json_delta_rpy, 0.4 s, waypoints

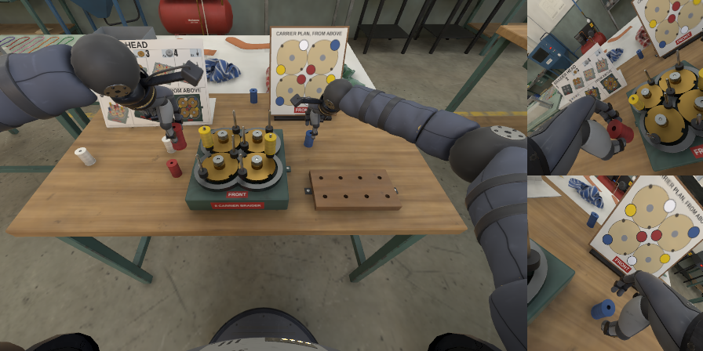R 725 -168 76, 1 0 -100, 100 5 1, 54, tips 15 12 125, 24 81 125, 7 81 125, -10 40 66, -21 39 59. L 516 206 241, 0 0 -100, -99 -17 0, 26, tips 15 -25 124, 24 -65 126, 6 -65 125, -10 -43 56, -22 -42 51. Base. Head 0 52. Camera 125 0 570, 62 0 -78, 0 -100 0

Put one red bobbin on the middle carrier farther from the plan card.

{"right": {"position": {"x": 0.3, "y": -0.1, "z": -0.1}, "thumb": {"thumb_x": 0.1, "thumb_y": -0.5, "thumb_z": 0.0}, "index": {"index_x": 0.0, "index_y": 0.2, "index_z": 0.0}, "ring": {"ring_x": 0.0, "ring_y": 0.0, "ring_z": -0.2}, "little": {"little_x": 0.3, "little_y": 0.0, "little_z": -0.5}}, "left": {"position": {"x": 46.2, "y": -75.7, "z": -2.8}, "rotation": {"roll": -0.2, "pitch": -0.1, "yaw": -5.0}, "grip": 0.11, "thumb": {"thumb_x": 3.0, "thumb_y": -21.5, "thumb_z": -6.0}, "index": {"index_x": -2.0, "index_y": 13.5, "index_z": -4.5}, "middle": {"middle_x": 0.0, "middle_y": 7.9, "middle_z": -2.8}, "ring": {"ring_x": 0.2, "ring_y": 0.5, "ring_z": 0.1}, "little": {"little_x": 0.4, "little_y": 0.0, "little_z": 0.0}}, "base": {"forward": -0.1, "left": 0.0, "turn_left": 0.0}}
